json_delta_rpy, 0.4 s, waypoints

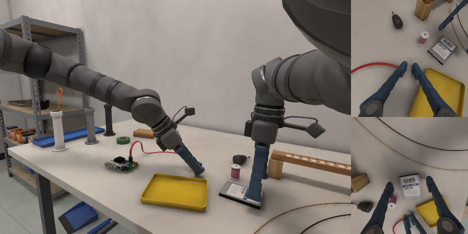R 674 -158 49, -1 2 -100, -99 -17 0, 98. L 674 25 24, 47 -41 -78, -67 -75 -1, 15. Camera 216 -283 300, 73 65 -20, 66 -75 2

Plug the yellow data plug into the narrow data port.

{"right": {"position": {"x": 0.0, "y": 0.2, "z": 0.0}}, "left": {"position": {"x": -1.4, "y": 5.9, "z": 12.4}, "rotation": {"roll": 0.6, "pitch": 17.0, "yaw": 19.8}, "grip": 0.20}}
